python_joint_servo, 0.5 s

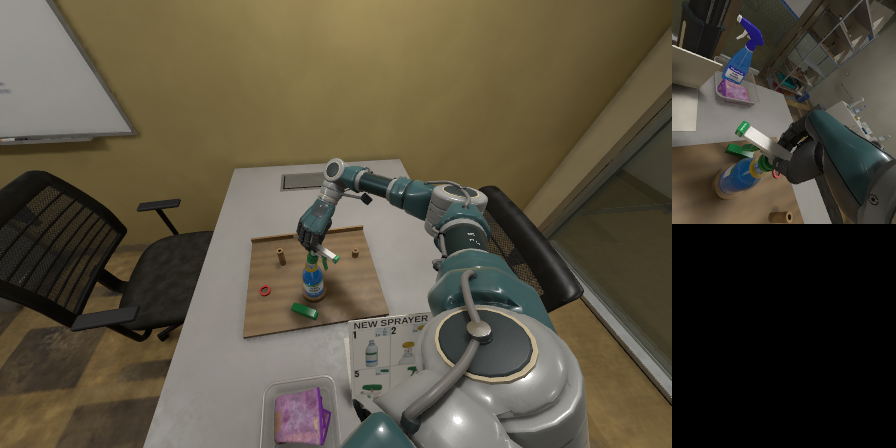R joints 55 58 -64 70 122 -87 -108, 494 -286 305, 1 19 -98, -34 92 18, 13, tips 15 32 124, 20 60 125, 5 60 126, -13 59 121, -28 56 109. Torso joints 901. Base. Head -39 47. Camera 116 -56 872, 53 -43 -73, -63 -78 0
arm.servo_j([0.959, 1.007, -1.123, 1.218, 2.121, -1.522, -1.878])
arm.gripper.move(0.013)
arm.move_thumb(0.015, 0.032, 0.124)
arm.move_index(0.020, 0.060, 0.125)
arm.move_middle(0.005, 0.060, 0.126)
arm.move_ring(-0.013, 0.059, 0.121)
arm.move_little(-0.028, 0.056, 0.109)
torso.move(0.901)
base.move(0.000, 0.000, 0.000)
head.move(-0.682, 0.818)

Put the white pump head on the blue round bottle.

arm.servo_j([0.939, 0.983, -1.124, 1.198, 2.108, -1.500, -1.896])
arm.gripper.move(0.000)
arm.move_thumb(0.015, 0.063, 0.111)
arm.move_index(0.020, 0.040, 0.117)
arm.move_middle(0.005, 0.050, 0.121)
arm.move_ring(-0.011, 0.053, 0.119)
